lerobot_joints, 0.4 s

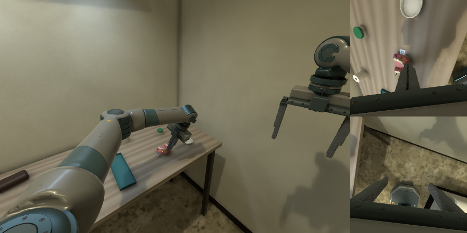R joints 111 4 -93 61 -71 98 -122, 681 31 330, 0 0 -100, 0 -100 0, 128. L joints 81 51 -89 72 68 -97 -157, 661 564 51, -11 39 -92, 1 -92 -39, 2. Torso joints 649. Camera 127 63 624, 68 58 -45, 65 -76 0
{"right_j1.pos": 110.6, "right_j2.pos": 4.0, "right_j3.pos": -93.4, "right_j4.pos": 61.2, "right_j5.pos": -71.0, "right_j6.pos": 98.1, "right_j7.pos": -122.0, "right_grip.pos": 100, "left_j1.pos": 81.0, "left_j2.pos": 50.9, "left_j3.pos": -89.2, "left_j4.pos": 71.7, "left_j5.pos": 67.5, "left_j6.pos": -96.8, "left_j7.pos": -156.7, "left_grip.pos": 2, "t1.pos": 648.8}

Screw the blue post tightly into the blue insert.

{"right_j1.pos": 110.6, "right_j2.pos": 3.9, "right_j3.pos": -93.4, "right_j4.pos": 61.2, "right_j5.pos": -71.1, "right_j6.pos": 98.1, "right_j7.pos": -122.0, "right_grip.pos": 100, "left_j1.pos": 81.1, "left_j2.pos": 50.8, "left_j3.pos": -89.1, "left_j4.pos": 71.6, "left_j5.pos": 67.6, "left_j6.pos": -96.9, "left_j7.pos": -156.8, "left_grip.pos": 6, "t1.pos": 648.9}
